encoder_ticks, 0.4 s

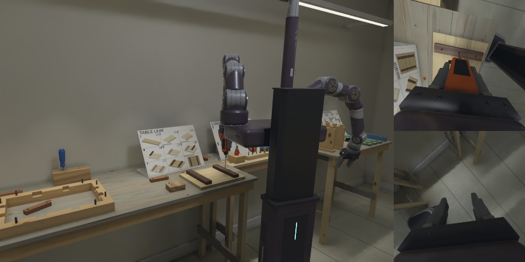R joints 93 63 30 70 69 29 38, 140 -631 896, 45 -12 -88, -26 -96 0, 55. L joints -21 35 23 110 2 12 123, 374 66 1013, 1 -1 -100, -97 -25 0, 46. Torso joints 887. Base. Camera -1053 763 1414, 92 -33 -20, -33 -94 2
3103,2761,2384,2844,2833,2381,2480,55,1813,2450,2308,3296,2071,2181,3450,46,887,0,0,2048

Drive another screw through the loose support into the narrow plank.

3101,2759,2384,2846,2834,2380,2481,55,1814,2465,2315,3288,2085,2168,3431,36,886,0,0,2048
